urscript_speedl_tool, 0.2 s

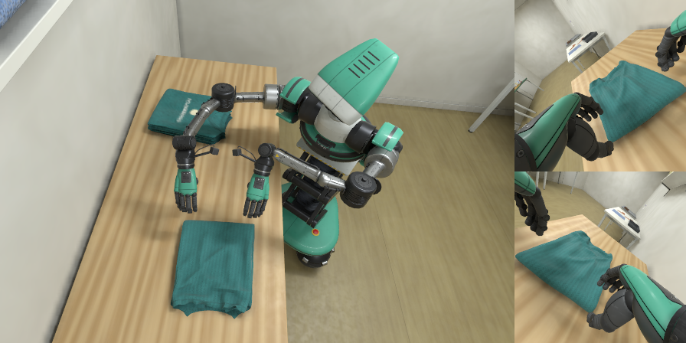R -121 1009 628, 9 99 -9, 7 -10 -99, 54, tips 15 12 124, 21 81 125, 4 82 125, -13 82 121, -28 84 109. L 77 1001 617, -10 99 -9, 13 10 99, 54, tips 15 -12 124, 21 -81 125, 4 -82 125, -12 -82 122, -28 -84 109. Base. Camera 1134, 9 79 61, 99 -11 0

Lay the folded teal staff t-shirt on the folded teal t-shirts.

speedl(in_tool([-0.015, 0.050, 0.068, 0.00, 0.00, -0.04]), a=5) # right
rq_move(112) # right
set_thumb([0.000, 0.000, 0.000]) # right
set_index([0.000, 0.000, 0.000]) # right
set_middle([0.000, 0.000, 0.000]) # right
set_ring([0.000, 0.000, 0.000]) # right
set_little([0.000, 0.000, 0.000]) # right
speedl(in_tool([-0.008, -0.041, 0.078, 0.00, 0.00, -0.04]), a=5) # left
rq_move(110) # left
set_thumb([0.000, 0.000, 0.000]) # left
set_index([0.000, 0.000, 0.000]) # left
set_middle([0.000, 0.000, 0.000]) # left
set_ring([0.000, 0.000, 0.000]) # left
set_little([0.000, 0.000, 0.000]) # left
set_base([0.000, 0.000, 0.00])
